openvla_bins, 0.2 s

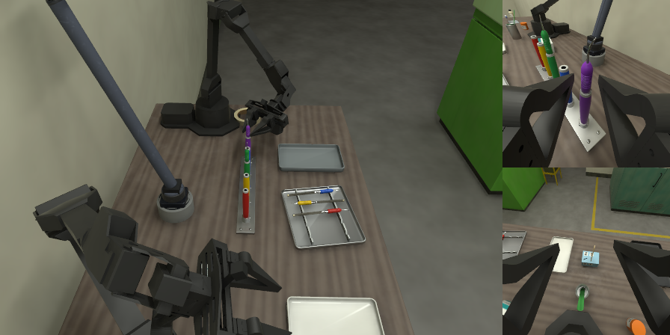R 32 188 489, 84 38 38, 12 56 -82, 66. L -7 -108 1134, -61 69 -38, -77 -40 50, 30. Camera 780, 0 -77 -64

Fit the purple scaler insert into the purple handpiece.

128 128 128 128 128 128 255 129 126 129 129 127 129 113
